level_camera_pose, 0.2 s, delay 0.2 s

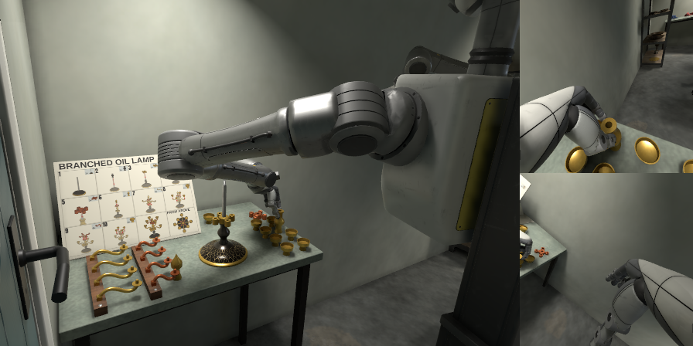R 442 142 1170, 6 100 2, -55 2 83, 104, tips 9 -10 133, 25 112 135, 7 113 135, -11 113 131. L 90 470 1081, 37 93 -9, -24 0 -97, 7, tips 16 -33 134, 17 -66 135, 7 -47 77, -11 -44 68. Base. Camera 543, 1 28 96, 100 -5 0
R611536542506600502445502583104t500500500i500500500m500500500r500500500 L523617520537593491476500403007t500500500i500500500m500500500r500500500 B500500500

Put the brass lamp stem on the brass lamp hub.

R611535542 L523614520537593491476501403000t501486495i502513496m500500495r500499495
